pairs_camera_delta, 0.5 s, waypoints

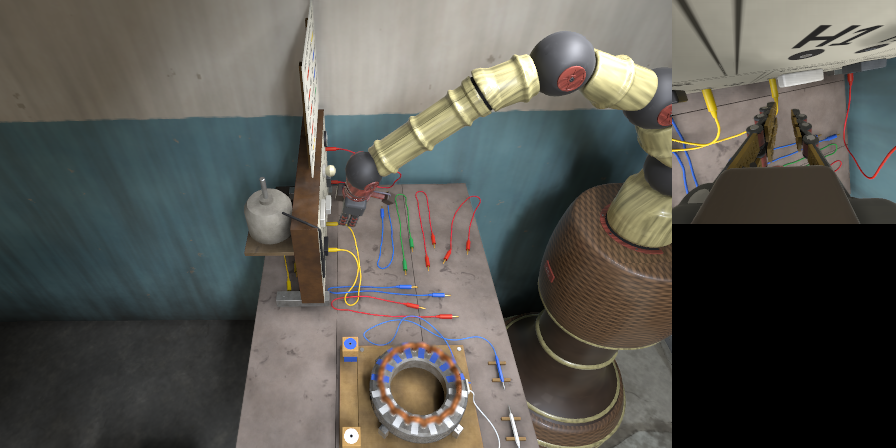R 32 -22 1228, -10 33 94, 13 -93 34, 23. Base. Camera 984, -3 -68 -73

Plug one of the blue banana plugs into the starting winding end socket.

position x=+62 y=-37 z=+36 rotation rx=-9.1 ry=+24.3 rz=+34.5 | base forward=+0 left=+0 turn_left=+0.0
